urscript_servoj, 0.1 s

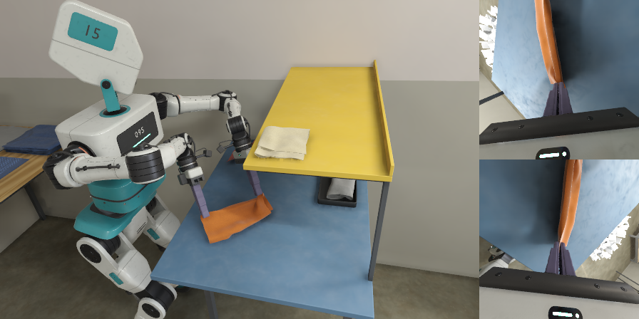R joints 103 3 -106 115 81 -96 60, 373 -37 75, 37 -30 -88, 68 -55 48, 3. L joints 74 49 -76 114 69 -70 -64, 509 131 74, 36 -29 -88, -69 55 -47, 2. Torso joints 289. Base. Camera 887 -815 841, -36 77 -52, 92 37 -9
servoj([1.7924, 0.0441, -1.8415, 2.0045, 1.4160, -1.6721, 1.0532]) # right
rq_move(249) # right
servoj([1.2894, 0.8584, -1.3311, 1.9838, 1.2074, -1.2245, -1.1245]) # left
rq_move(252) # left
set_torso([0.289])
set_base([0.000, 0.000, 0.0000])

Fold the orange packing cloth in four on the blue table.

servoj([1.7747, -0.0143, -1.8714, 1.9972, 1.4087, -1.6503, 1.1107]) # right
rq_move(243) # right
servoj([1.2496, 0.9100, -1.3433, 2.0335, 1.1762, -1.1913, -1.1192]) # left
rq_move(255) # left
set_base([0.000, 0.000, -0.0003])
